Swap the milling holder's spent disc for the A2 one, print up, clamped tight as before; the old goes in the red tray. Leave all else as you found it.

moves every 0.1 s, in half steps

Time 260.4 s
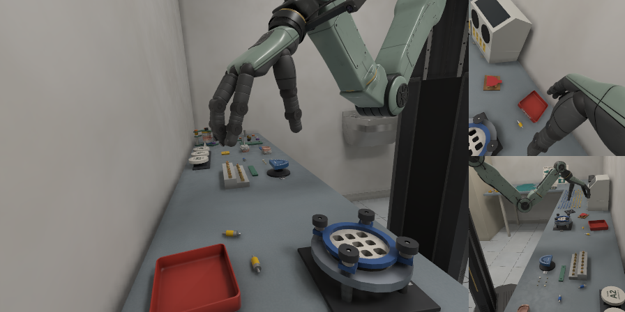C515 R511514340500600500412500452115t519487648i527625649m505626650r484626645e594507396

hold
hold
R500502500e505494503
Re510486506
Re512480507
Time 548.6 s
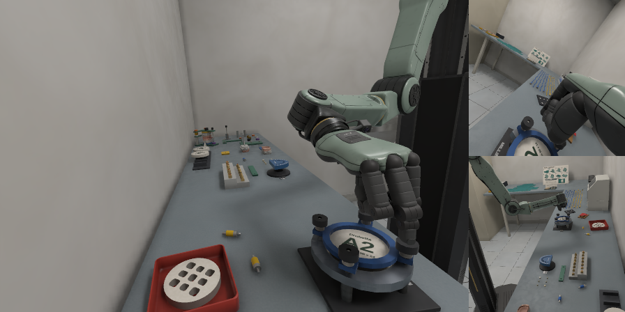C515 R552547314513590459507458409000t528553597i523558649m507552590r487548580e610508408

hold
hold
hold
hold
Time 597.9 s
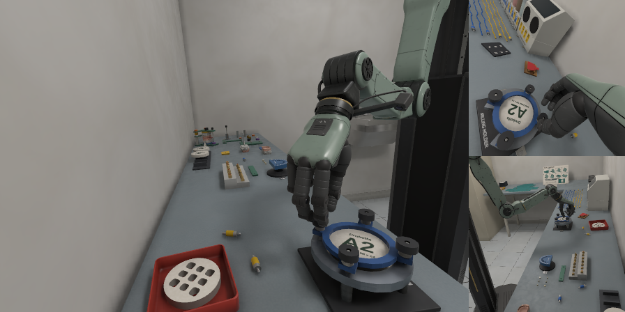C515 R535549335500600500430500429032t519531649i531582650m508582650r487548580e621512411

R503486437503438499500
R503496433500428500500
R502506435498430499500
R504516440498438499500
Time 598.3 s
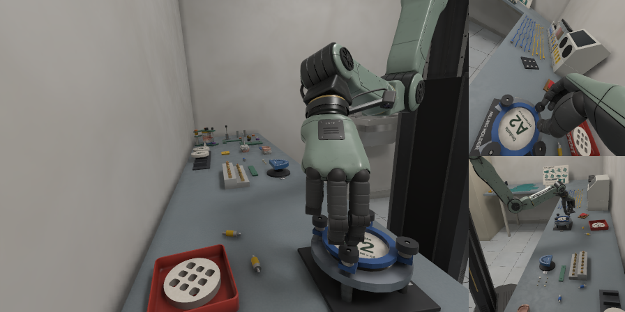C515 R535550321500600501474501404032t519531649i531582650m508582650r487548580e609506402

R503526458498458499500
R501534482498482499500t501501500i500501500
R501528498t501505500i500497500m500496500
R501512503t500506500i500496500m500495500
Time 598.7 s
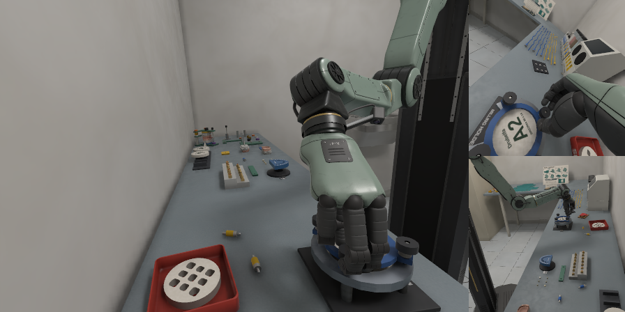C515 R535555317500600501487500401028t520533649i531581650m508580650r487548580e603503398

Rt500505500m500495500
Rt500505500i500496500m500495500
Rt500505500i500496500m500495500
Rt500505500i500496500m500500499
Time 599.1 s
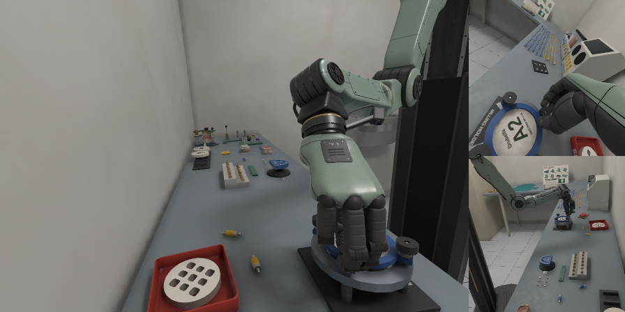C515 R535555317500600500487500401019t520538649i531577650m508575650r487548580e603503399

Rt500506498i500498499m500497498
Rt501516494i499494498m500492496r500500497
Rt503523491i498490496m499488495r500500496
Rt502518494i498492498m499490497
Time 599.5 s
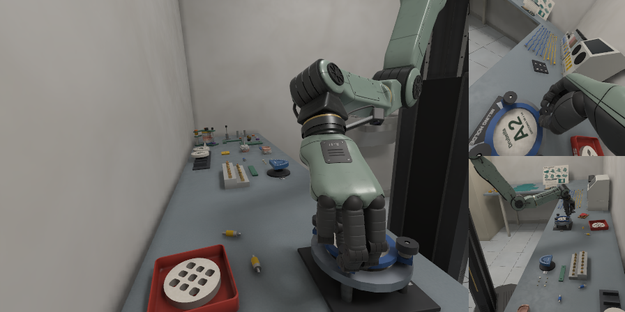C515 R535556317500600500487500401016t520540648i531576649m508575649r487548576e604503399

Ri498492498r500500497
Ri499492498r500500497
Rr500500497
Rr500501497
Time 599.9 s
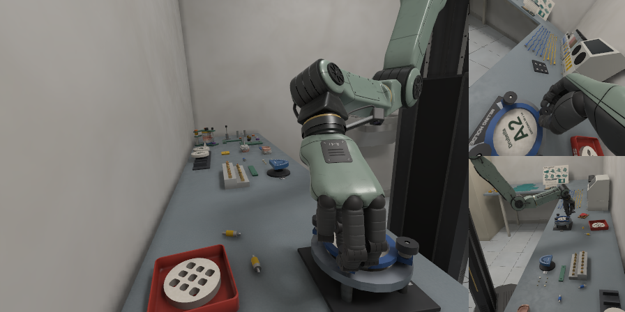C515 R535556317500600500487500401016t520540648i531576649m507574650r487548573e604503399

Rr500501497
R501500498500514500500
R501500498500538500500r500501497
R501498498500554500500t502519493i498492497
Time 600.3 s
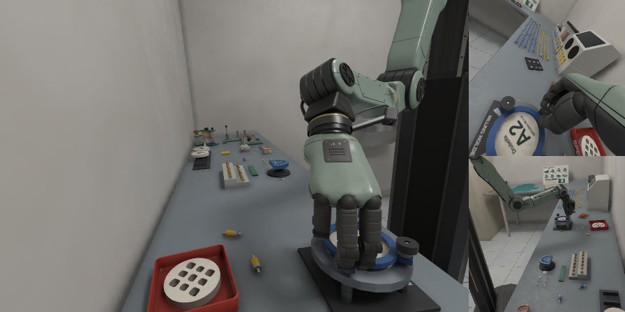C515 R536556317500600500468500405016t520540648i531576649m507574650r487550569e607505400

R501500498500560500500t502522492i498490497m500490496r500501498
R501500498502560501500t503526490i498488496m500488494r500502498
R501498498502558501500m500488495
R501498498500558500500
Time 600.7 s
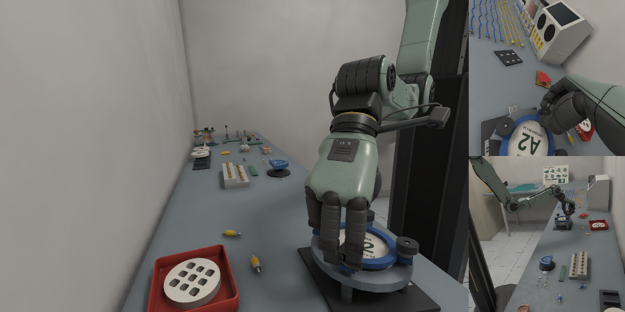C515 R536556317501600500430501429015t519540648i531575649m508574649r487552567e614508401

R501498498499558502500
R500498500501560503500
R498498499502560501500
R498498499502562501500
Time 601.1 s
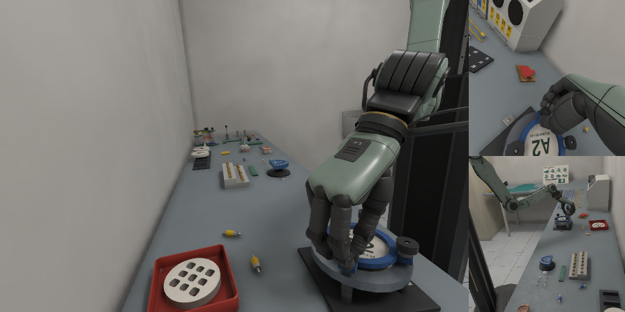C515 R536556316500600500406500467015t517540648i531575649m508574650r487552567e618508398

R498498499500564500500
R498498499500562500500
R499498502502550501500t508526490
R499498502503536499500
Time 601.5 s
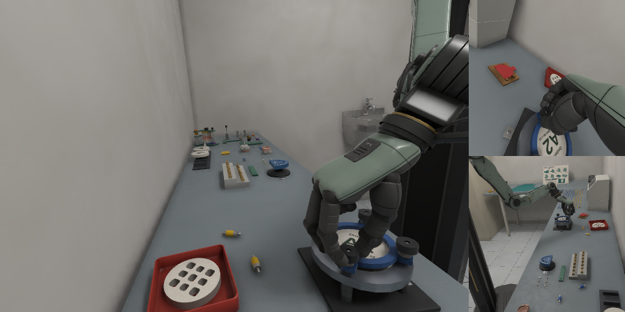C515 R536556316499600500400499508015t514540648i531574649m508575650r487552567e616504390

R499498502501528498500t511526491i498490497m499486494
R500498500499490502500
hold
R500498500
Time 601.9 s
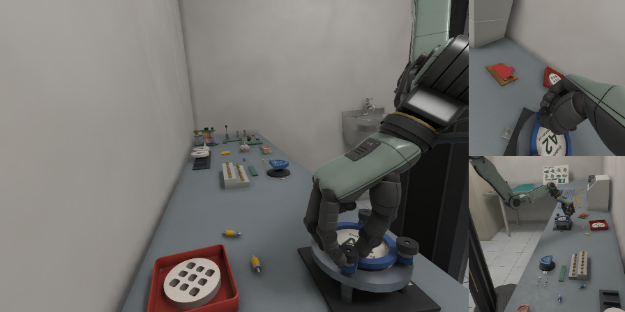C515 R536556317499600500400499506015t517540648i531575649m507573649r487552567e617504389

hold
Rt510527490i497489496m500489495
R499500497501512498500
R498500495501540498500
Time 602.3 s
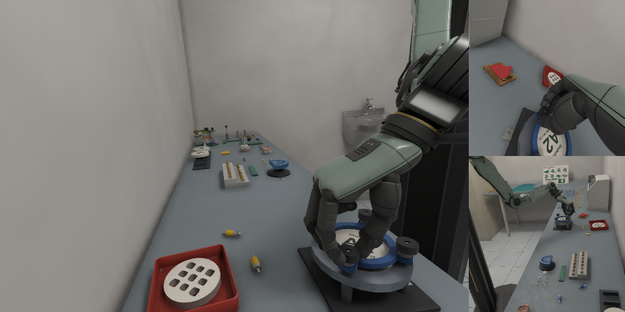C515 R536556317499600500401499514015t516540648i531575649m508573649r487552567e616504388

R497498494500562500500
R497498494500568500500t512526490i498488496
R499502497500488500500
Rt516526490
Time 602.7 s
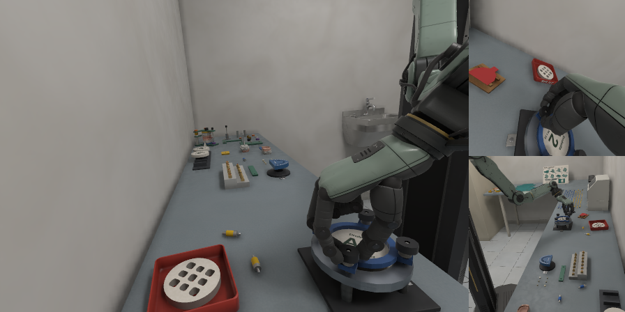C515 R536556317499600501405499530014t516541648i531575649m507571648r487552567e613499382

hold
Ri497486495
hold
R497500494500502500500m500493497
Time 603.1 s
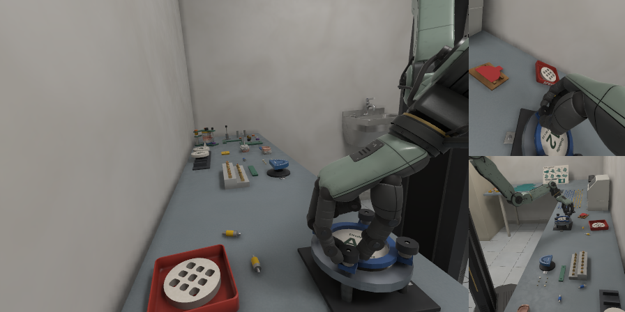C515 R536556317499600501404499528013t518540648i531576649m507570648r487552567e615501384

R495500493498518499500
R494500490498534499500
R493500489500546500500
R494500490500554500500t515527490
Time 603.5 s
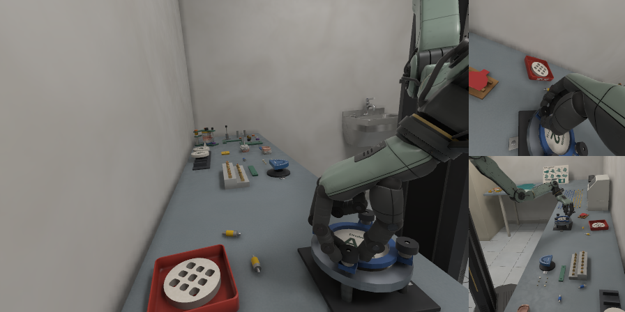C515 R536556316499600501415499553014t514540647i531575649m508572649r487552567e611496377

R493500492500554500500
R493498492501548498500t514520493i497490497m500493497
R494498494501528498500t505507498i499497499m500497499
R495500497498510499500t496500499i500501500m500498499
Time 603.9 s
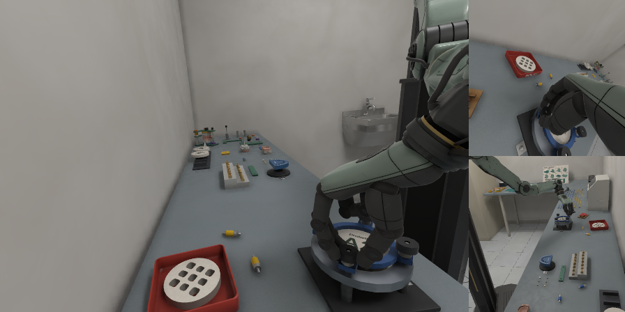C515 R536556316500600502432499574016t518539648i531575649m507575649r487552567e605486367

Rt495500499m500498499
R498500499t497500500i500502500m500499499
Rt498500500i500502500
Rt499498500i500504500m500501499
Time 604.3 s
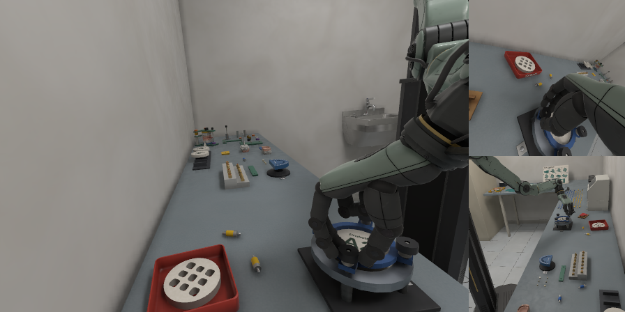C515 R535555316499600501433499574020t514537648i531577649m507575649r487552567e605486367

Rt501493500i500507501m501506500r500498504
Rt504492500m501507500r500497507
Rt504495501i500503501m501507501r500497509
Rt504498501m500503501r500499507
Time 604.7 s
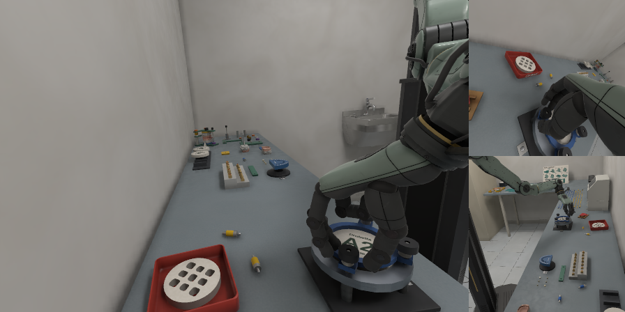C515 R535555315500600501433499574034t517530648i531583650m508583649r487549575e605486367

Ri500499500m500500501r500500505
Rr500500503
hold
Rt500501500r500500501
R500498500r500500501
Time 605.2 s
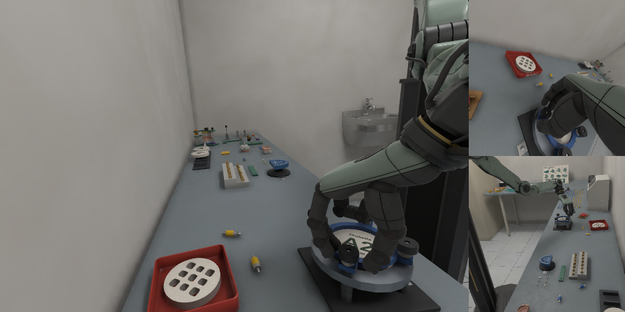C515 R535556315500600501433499574033t519530649i531582650m508582650r487549579e605486367

R500484500
R502470501500498500500
R506474506500482500500
R509484512500466500500
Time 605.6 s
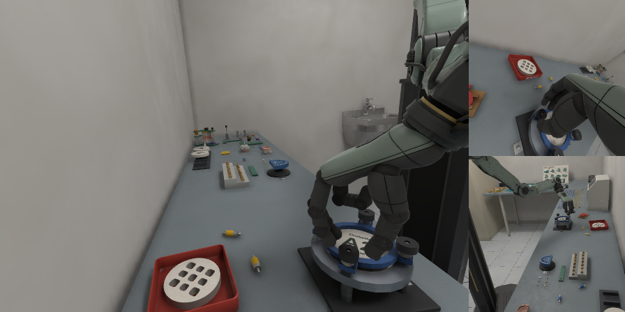C515 R536551316500600500426500567033t519531649i531582650m508582650r487549580e607489370

R512490519500460500500
R512488519500458500500
R512492519500452500500
R516498521500442500500
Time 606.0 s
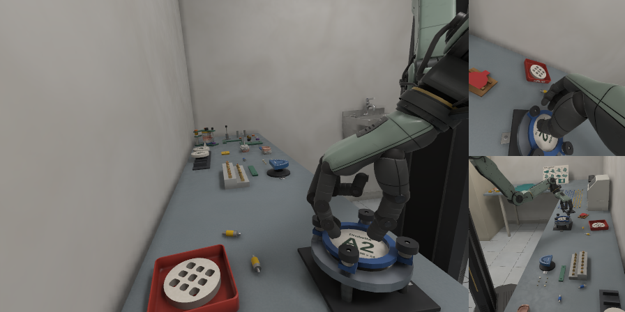C515 R539548320500600501407500537033t519531649i531582650m508582650r487549580e614500382

R518500524500432500500
R518500524500430500500
R518500521500432500500
R516500521500432500500
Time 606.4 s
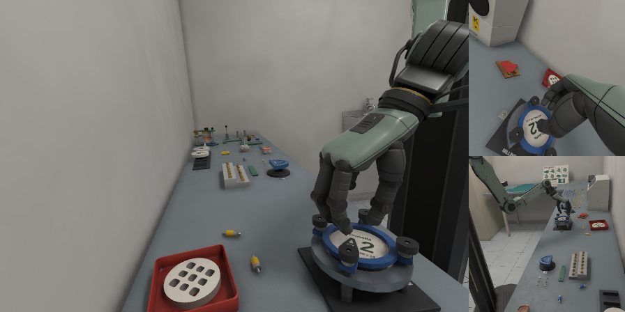C515 R543548325500600501401500484032t519531649i531582650m508582650r487549580e622509399

R514502520500434500500
R512502519498438499500
R512500519498438499500
R512500519500438500500
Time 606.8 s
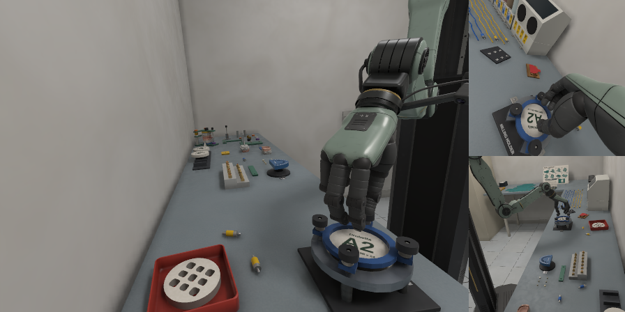C515 R546548329499600500421500439032t519531649i531582650m508582650r487549580e626512410

R514502520501440498500
R513500517499440497500
R513502517499440497500
R514502520501438498500
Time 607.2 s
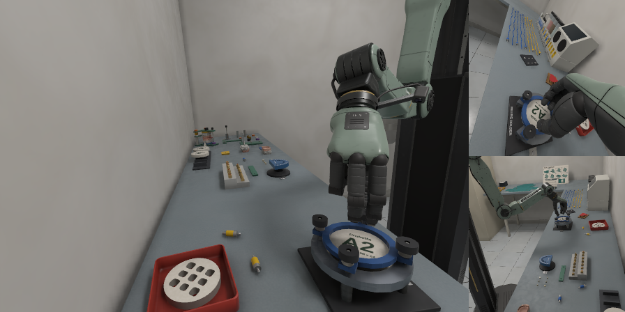C515 R550548333500600500457500410032t519531649i531582650m508582650r487549580e625513413

R517502523501434498500
R517502523501432498500
R518510524501430498500
R521518528501426498500
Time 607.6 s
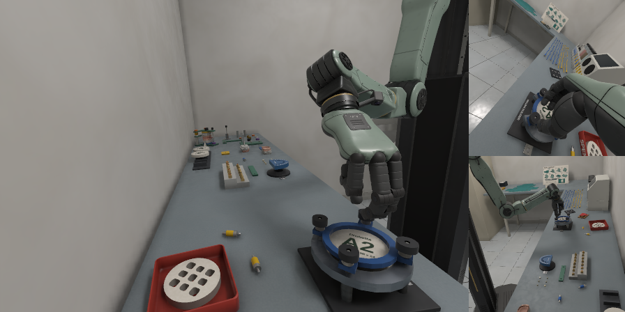C515 R554550338499600500509500400032t519531649i531582650m508582650r487549580e619511413

R517526523501440498500
R507532511502472497500
R502528504t500504500i500497500m500496500
R502514501t500505500i500495500m500494500
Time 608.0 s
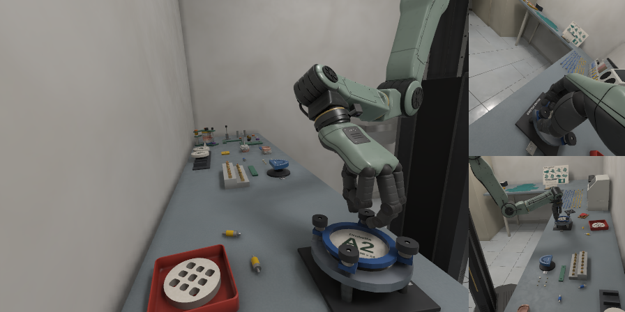C515 R555555341500600500528500404029t519532649i531581650m508580650r487549580e615510411

R500502500500500500500t500505500
R500500500t500505500i500495500m500494500
Rt500504500i500495500m500494500
Rt500502500i500495500m500499500
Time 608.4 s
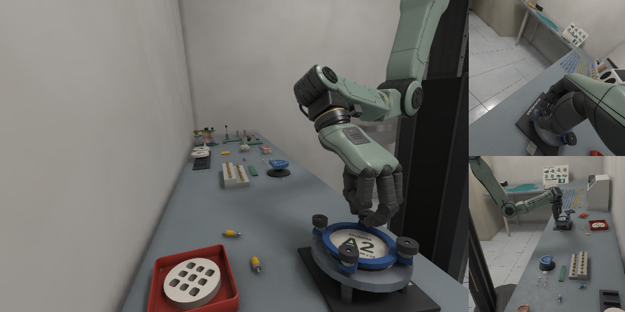C515 R555555341500600500528500404020t519536649i531575650m508575651r487549580e615510411

Rt500505498i499498499m500497498
Rt501516495i498494498m500492496r500500497
Rt502521493i498491497m499489495r500500496
hold
Rr500500497
